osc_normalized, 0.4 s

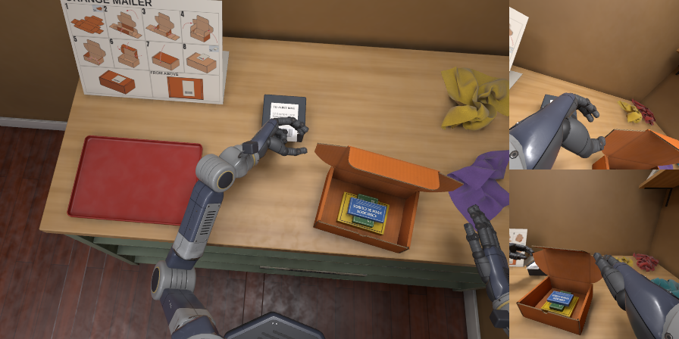R 473 -174 1064, 19 64 -74, 97 1 26, 29, tips 55 104 75, 27 143 97, 4 153 102, -18 145 97, -40 125 83. L 613 208 1045, 32 -86 -39, -94 -35 1, 36, tips 15 -21 125, 24 -73 125, 6 -72 126, -10 -41 66, -22 -39 59. Base. Camera 191 168 1941, 32 12 -94, 37 -93 1

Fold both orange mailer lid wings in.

[0.000, 0.000, 0.000, 0.000, 0.000, 0.000, -0.10, 0.122, -0.318, 0.193, -0.009, -0.129, 0.118, 0.007, -0.141, 0.105, 0.019, -0.323, 0.115, 0.025, -0.179, 0.099, 0.000, 0.000, 0.000, 0.000, 0.000, 0.000, 0.26, 0.000, 0.000, 0.000, 0.000, 0.000, 0.000, 0.000, 0.000, 0.000, 0.000, 0.000, 0.000, 0.000, 0.000, 0.000, 0.000, 0.000, 0.000]
